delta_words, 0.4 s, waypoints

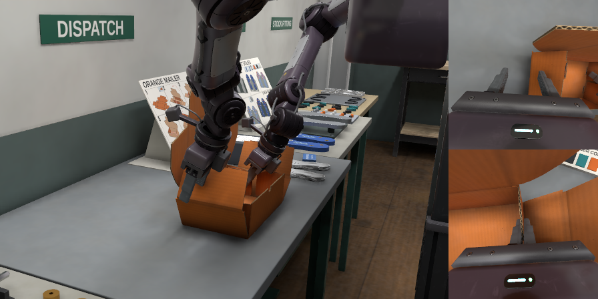R 70 444 1269, -45 87 20, 41 0 91, 3. L -50 356 988, -27 91 33, 40 -21 89, 60. Base. Camera 477, 1 27 96, 100 -4 0

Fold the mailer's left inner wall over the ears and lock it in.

R left 1 down 8 away 2 tipaway 1 tipleft 2 open 2 L right 23 down 7 away 51 tipright 1 open 1 B499501500
